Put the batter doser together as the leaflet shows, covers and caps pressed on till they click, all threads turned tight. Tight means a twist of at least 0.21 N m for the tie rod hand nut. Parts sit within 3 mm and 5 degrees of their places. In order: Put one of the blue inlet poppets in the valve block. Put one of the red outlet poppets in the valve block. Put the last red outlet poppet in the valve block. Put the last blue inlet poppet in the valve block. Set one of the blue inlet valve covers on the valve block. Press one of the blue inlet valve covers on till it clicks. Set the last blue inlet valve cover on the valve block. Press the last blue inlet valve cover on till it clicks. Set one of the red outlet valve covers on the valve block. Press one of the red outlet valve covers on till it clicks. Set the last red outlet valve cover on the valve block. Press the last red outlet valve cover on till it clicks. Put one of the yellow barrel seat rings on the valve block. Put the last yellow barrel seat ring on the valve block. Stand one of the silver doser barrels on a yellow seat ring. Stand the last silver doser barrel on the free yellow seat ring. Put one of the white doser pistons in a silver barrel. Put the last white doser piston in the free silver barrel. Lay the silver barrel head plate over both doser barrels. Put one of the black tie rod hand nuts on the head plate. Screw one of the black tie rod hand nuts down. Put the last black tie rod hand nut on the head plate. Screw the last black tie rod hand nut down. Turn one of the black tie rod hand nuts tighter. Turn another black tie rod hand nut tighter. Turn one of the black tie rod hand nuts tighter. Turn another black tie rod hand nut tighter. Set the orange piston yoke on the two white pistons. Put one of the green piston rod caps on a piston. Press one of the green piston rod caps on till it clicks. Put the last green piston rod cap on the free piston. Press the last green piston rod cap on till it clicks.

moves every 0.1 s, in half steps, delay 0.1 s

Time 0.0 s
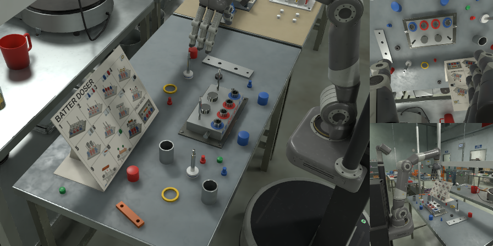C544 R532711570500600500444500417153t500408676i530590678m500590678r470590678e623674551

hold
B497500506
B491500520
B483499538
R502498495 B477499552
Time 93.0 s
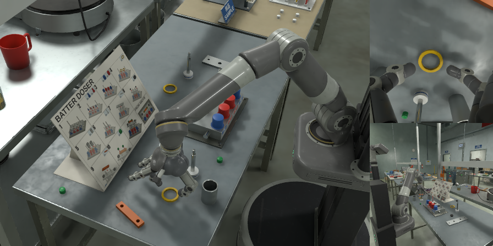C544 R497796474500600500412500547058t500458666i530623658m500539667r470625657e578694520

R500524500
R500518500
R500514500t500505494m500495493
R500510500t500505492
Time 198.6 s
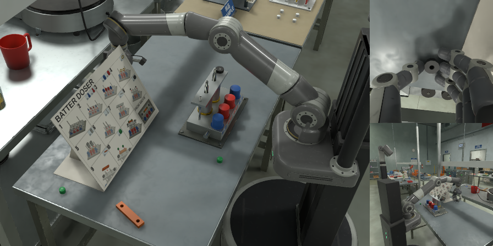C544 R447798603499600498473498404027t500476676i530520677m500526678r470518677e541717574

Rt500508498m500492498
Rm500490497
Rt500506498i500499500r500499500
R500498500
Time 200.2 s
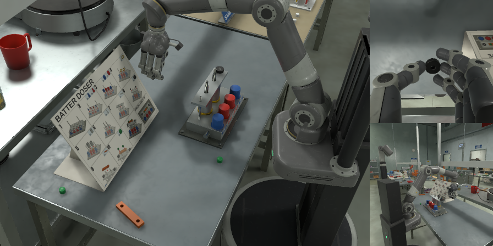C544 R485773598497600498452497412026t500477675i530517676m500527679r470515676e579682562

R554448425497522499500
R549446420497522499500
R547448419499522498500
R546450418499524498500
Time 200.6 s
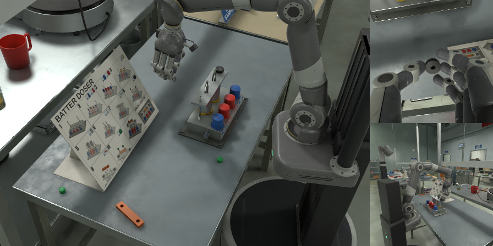C544 R499760579496600498436495423026t500477675i530517676m500527679r470515676e595675551

R545452416497524499500
R545456416497522499500
R551464415497522499500
R558474419497520499500
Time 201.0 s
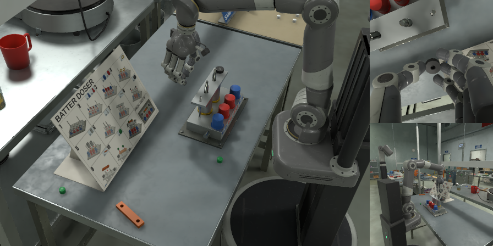C544 R508751563495600498425495434026t500477675i530517676m500527679r470515676e610672543

R561498437497516499500
R557522456497514499500
R538532478497510499500
R519530494499506498500
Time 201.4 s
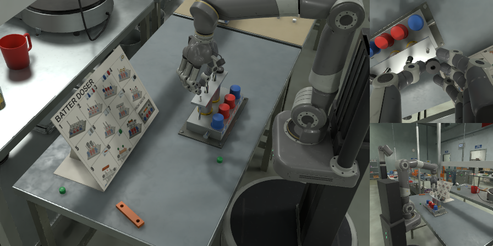C544 R522754550494600497417493445026t500477675i530517676m500527679r470515676e623672537

R507520501
Rt500506499m500489497
hold
hold
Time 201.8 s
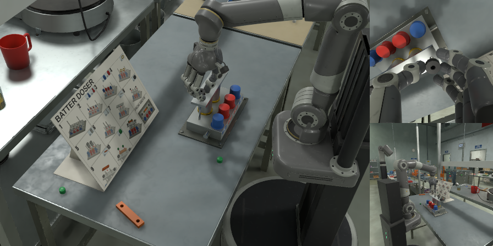C544 R523756550495600497416494446027t500477675i530517676m500527679r470515676e623672537

R500504500501500502500
R502508499502500504500
R502510499500500504500
R500512500
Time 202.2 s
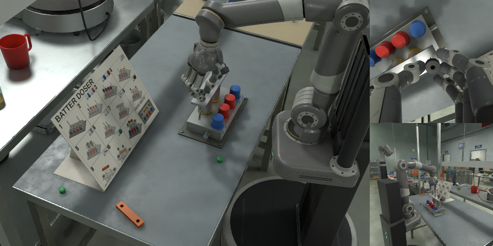C544 R523757550493600498417493445027t500477676i530517676m500527679r470515676e624672537

R500514500
R500514500
R500512500
R500512500
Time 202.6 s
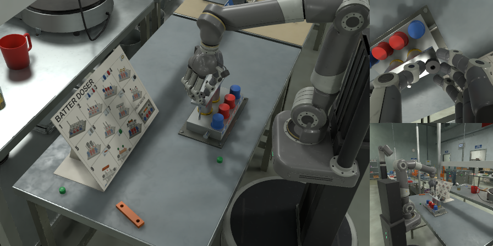C544 R523761550492600497416492446027t500477676i530517676m500527679r470515676e624672537

R500510500t500507498i500499500m500488496r500499500
R502506499500504500500
R501502497500528500500
R501502497500552500500
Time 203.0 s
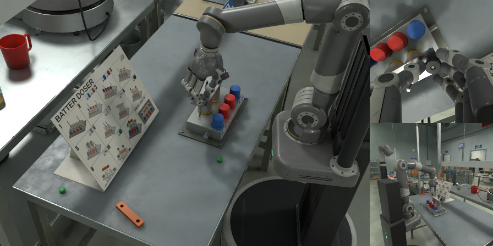C544 R523762550492600498414492449026t500477676i530516676m500527678r470515676e624672537

R501502497500562500500
R501502497500566500500
R499502498500566500500
R499502498500560500500
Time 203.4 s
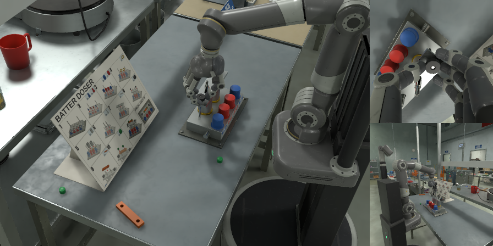C544 R523762550492600501400492494026t500477676i530516676m500527678r470514676e624672536

R499502498500538500500
hold
hold
hold
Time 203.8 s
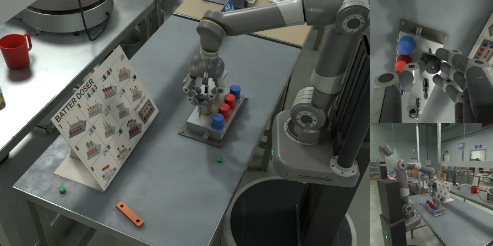C544 R523762550493600503402493517028t500477676i530516676m500528678r470514676e624672536

Rt500503499m500494498
Rt500501500m500499500
Rt500498500i500502500m500501500r500502500
Rt500497500i500503500m500503500r500503500
Rt500496500i500505500m500504500r500505500
Rt500494500i500508501m500506500r500510501
Ri500508501m500503500r500510501
Rt500496500i500507501m500499500r500509501
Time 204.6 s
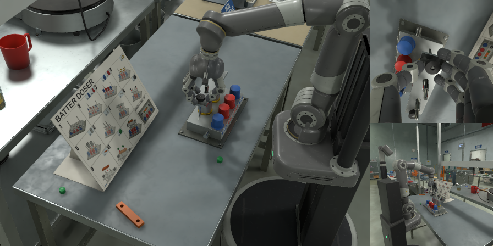C544 R523763550493600503402493517037t500472676i530522677m500532679r470521677e624672536

Ri500505501m500496500r500505501
hold
R491500515499500498500
R476500539495500494500r500501500
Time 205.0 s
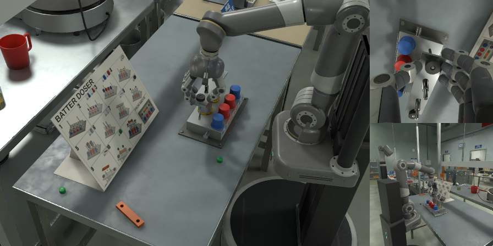C544 R523762550493600503402493517037t500470676i530528678m500529678r470528678e622672536

R470500520494500492500
R474500457
R499500426
R530500445t500510498
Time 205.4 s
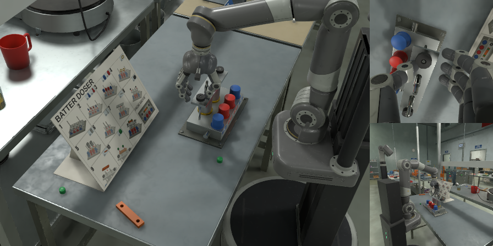C544 R519762546497600500401497517042t500464677i530528678m500529678r470528678e617672538

R548500504t500507499
R539498561t500502499
R504502571
R467502548t500499500m500492498
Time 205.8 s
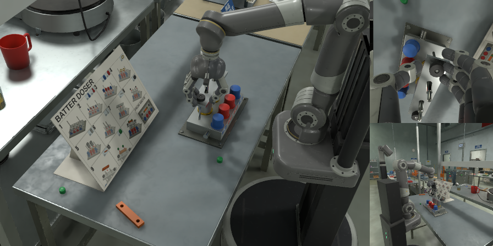C544 R525762552496600501401496517041t500470676i530528678m500534680r470529678e622672537

R452500496
R463500438m500499499
R497498422
R529500447t500509499
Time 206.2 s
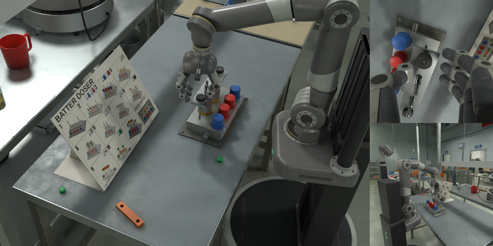C544 R519762546497600500401497517041t500465676i530529678m500528678r470529678e617672539

R549502506t500506499
R540498563t500502500
R502500572m500499500
R465502549m500491499
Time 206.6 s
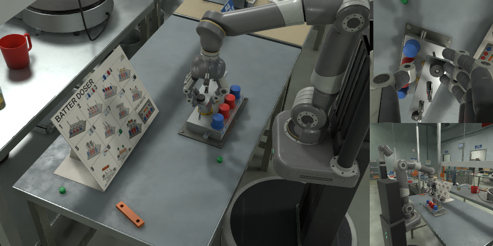C544 R525762552496600501401496517042t500469676i530529678m500534679r470529678e622672537

R452500496m500496500
R463502438m500499500
R498498424
R530500445t500509498
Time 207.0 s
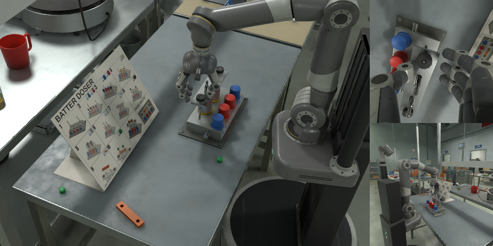C544 R519762548498600500401498517043t500462677i530529678m500528678r470529678e617672539

R549500506t500506499
R538498564t500502499e527502483
R502502572t500501500
R467502548m500492498
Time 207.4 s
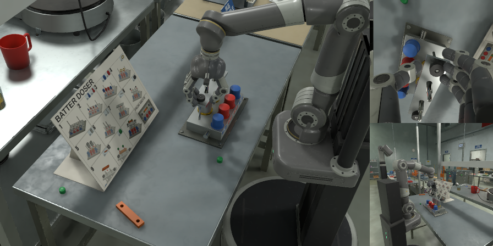C544 R525762552496600500401496517041t500469676i530529678m500534679r470529678e622672536

R452500496
R463500438m500499500
R497498422
R528502445t500509498
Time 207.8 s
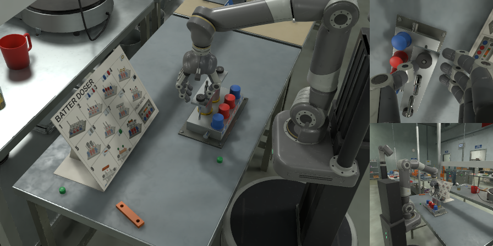C544 R519762546497600500401497517040t500465677i530529678m500528678r470529678e617672538

R549502506
R540498563t500502500
R503500573
R465502549m500491498
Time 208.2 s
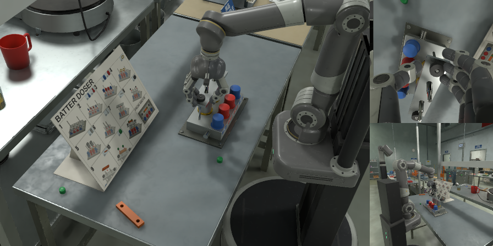C544 R525762552496600500401496516042t500470676i530529678m500534679r470529678e622672536

R452500496m500496499
R463500438m500499500
R497498422t500501499
R530500445t500509498
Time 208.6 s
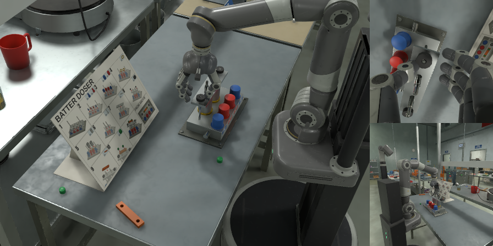C544 R519762548498600500401498517043t500462677i530529678m500528678r470529678e617672538

R549500506
R540498563t500502500
R502502572
R465502549m500491498
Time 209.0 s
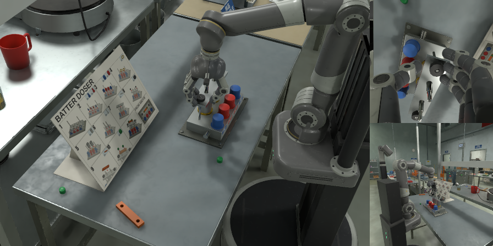C544 R525762552496600500401496517042t500469676i530529678m500534679r470529678e622672537

R452500496m500496499
R463500438m500499500
R497498422
R528502445t500509498
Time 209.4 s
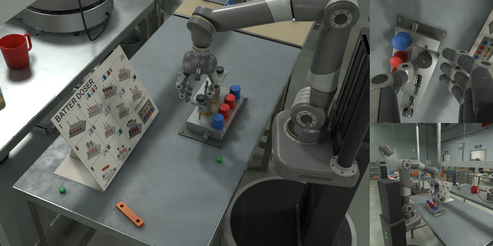C544 R519762548497600500401498516043t500462677i530529678m500528678r470529678e617672539

R549502506
R540498563
R503500573t500501500
R467502548m500492498
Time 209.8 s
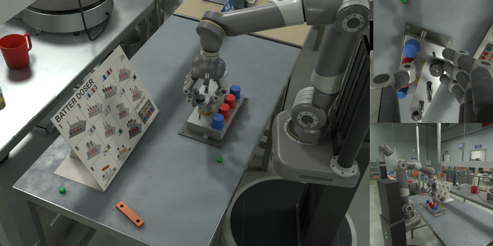C544 R525762554496600500401496517039t500470676i530529678m500531679r470529678e622672537

R452500496m500496499
R463500438m500499500
R497498422t500501500
R528500445t500509498
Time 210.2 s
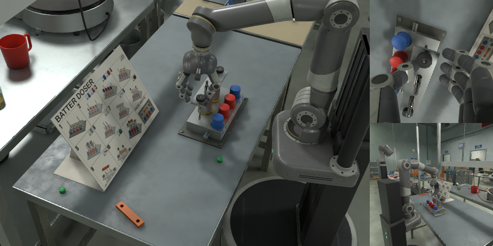C544 R519762548498600500401498517043t500462677i530529678m500528678r470529678e617672539

R549500506
R540498563t500502500
R502502572
R465502549m500491498
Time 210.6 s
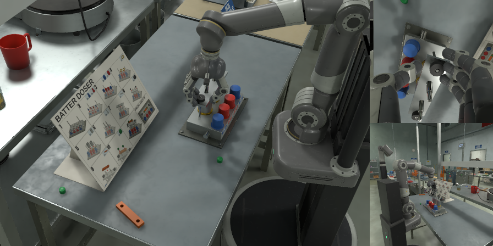C544 R525762554496600500401496517039t500469676i530529678m500532679r470529678e622672537

R452500496m500496499
R463500438m500499500
R498498424
R528500445t500509498
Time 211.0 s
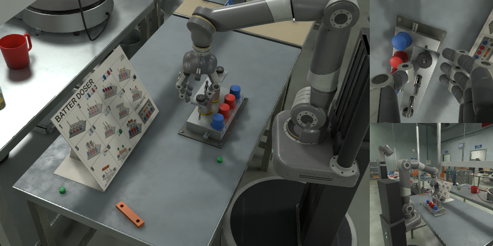C544 R519762548497600500401498517043t500462677i530529678m500528678r470529678e617672539

R548500504
R540498563t500502499
R503502573
R465502549m500491498
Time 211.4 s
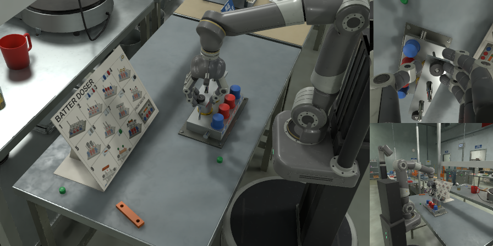C544 R525762552496600501401496517042t500469676i530529678m500534680r470529678e622672537

R450500496
R463502438m500499499
R497500422
R530500445t500509499m500501500
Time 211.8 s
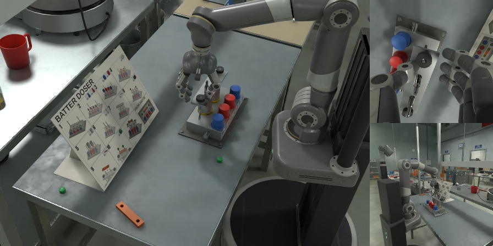C544 R519762548498600500401498517042t500462677i530529678m500528678r470529678e617671539

R549500506t500506499
R540496563t500502500
R502500572
R465502549m500491498
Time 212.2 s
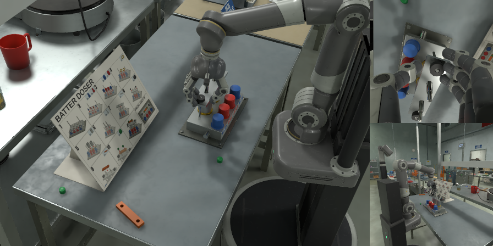C544 R525762552496600501401496517042t500470676i530529678m500534679r470529678e622672537

R450500496m500496499
R463502438
R497500422
R530500445t500509498
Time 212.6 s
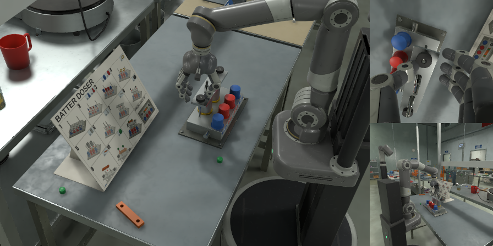C544 R519762546497600500401497517040t500465677i530529678m500528678r470529678e617671539

R544500482
R528498498
Rt500501500r500495499
Rr500492498
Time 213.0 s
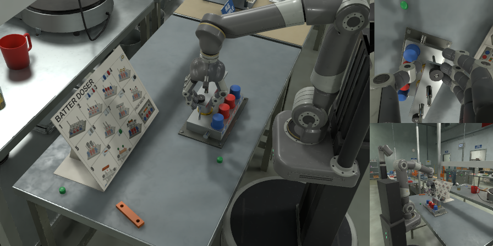C544 R524762544496600501401496516036t500469676i530529678m500528678r470535679e623672537

Rr500491498
R506500523r500490498
R515500566t500499500r500489498
R501500574m500499500r500490498
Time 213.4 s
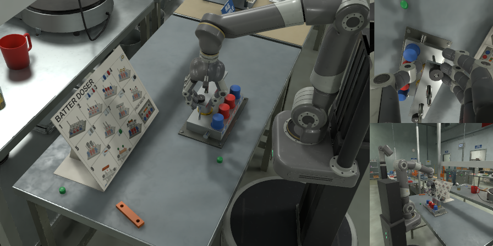C544 R525762547496600500401496516040t500470676i530529678m500533679r470529678e623672537

R468502550m500492499r500499500
R450502496r500503501
R463500438m500499500
R498498424t500502500r500503501
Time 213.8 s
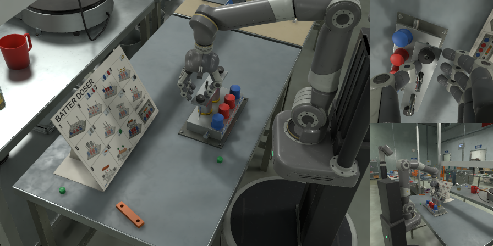C544 R519763553498600500401498517042t500463677i530529678m500528678r470526678e616671540

R529500447t500509499
R549500506
R540498563t500502500e530502484
R509502559
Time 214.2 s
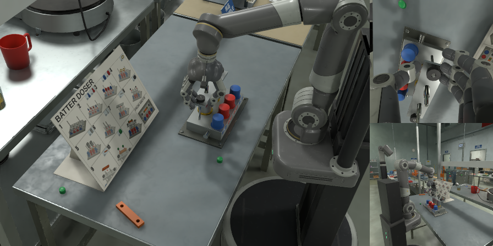C544 R525762547496600501401496516042t500469676i530529678m500534679r470530679e624672537

R483502512m500491498
R473498479
R484500483m500498500
Rm500500501
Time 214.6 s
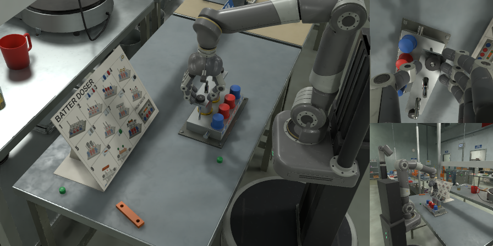C544 R522762550497600500401497517036t500469676i530529678m500528678r470529678e620672538

Rm500501500
hold
R500496500
R500486500
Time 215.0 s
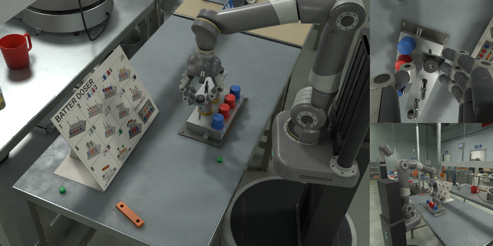C544 R522762550497600500401497517036t500469676i530529678m500528678r470529678e620672538

R500478500
R500478500
R500482500
hold
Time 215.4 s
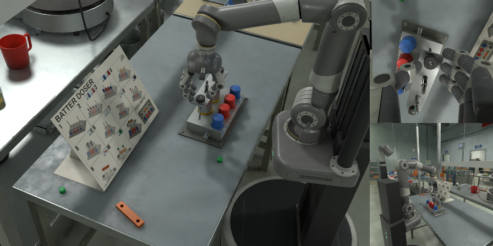C544 R522758550497600500401497517036t500469676i530529678m500529678r470529678e621672537

hold
hold
Rt500497501i500505502m500503501r500505501
Rt500482505i500521504m500518505r500520504
Rt500460505i500558500m500539505r500558500
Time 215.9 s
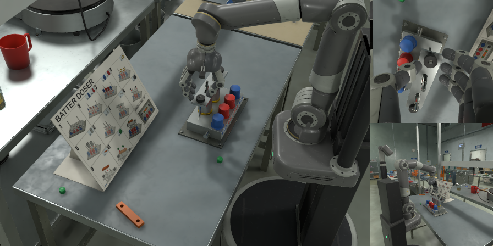C544 R522757550497600500401497517039t500468677i530531679m500530678r470531679e621672537

Rt500445500i500575489m500548501r500582485
Ri500568480m500546496r500574476
Ri500545477
Rt500483495i500522485m500515496r500518487
